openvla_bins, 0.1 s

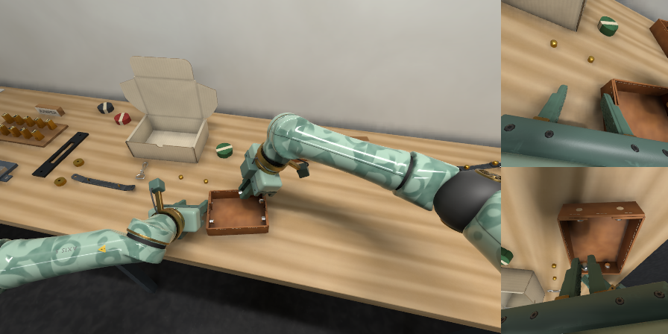R -15 61 580, -43 58 70, 20 81 -55, 12. L -150 100 617, 17 -15 97, 99 -1 -17, 54. Base. Head 0 48. Camera 1330, 0 -67 -74

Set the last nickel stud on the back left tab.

120 129 130 119 128 140 0 128 128 128 128 128 128 125 128 128 128 128 128
